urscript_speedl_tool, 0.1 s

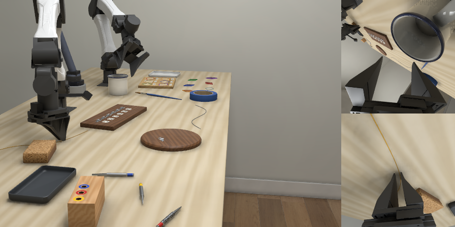R -313 420 1305, 0 100 -5, 78 -3 -62, 14. L -182 324 1916, 19 60 -77, 64 52 56, 75. Camera 432, 0 26 97, 100 -1 0

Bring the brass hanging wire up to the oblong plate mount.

speedl(in_tool([0.000, 0.000, 0.000, 0.00, 0.00, 0.00]), a=5) # right
rq_move(255) # right
speedl(in_tool([0.000, 0.000, 0.000, 0.00, 0.00, 0.00]), a=5) # left
rq_move(0) # left
